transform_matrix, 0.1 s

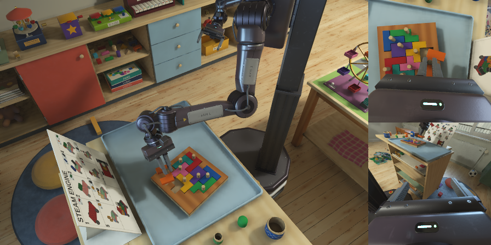R 361 -206 127, 4 95 -30, 97 3 23, 110. L 253 630 108, -44 30 -85, 57 82 0, 12. Base. Camera -67 1155 1036, 28 -62 -74, -93 -36 -5
right matrix: -0.231 0.972 0.043 0.361 0.299 0.028 0.954 -0.206 0.926 0.234 -0.297 0.127; gripper: 0.110
left matrix: -0.694 0.573 -0.437 0.253 0.485 0.820 0.304 0.630 0.532 -0.001 -0.847 0.108; gripper: 0.012
base: 0.000 0.000 0.000

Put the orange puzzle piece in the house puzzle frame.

right matrix: -0.232 0.972 0.044 0.361 0.298 0.028 0.954 -0.205 0.926 0.235 -0.297 0.127
left matrix: -0.763 0.433 -0.480 0.243 0.368 0.901 0.229 0.628 0.532 -0.002 -0.847 0.108; gripper: 0.007
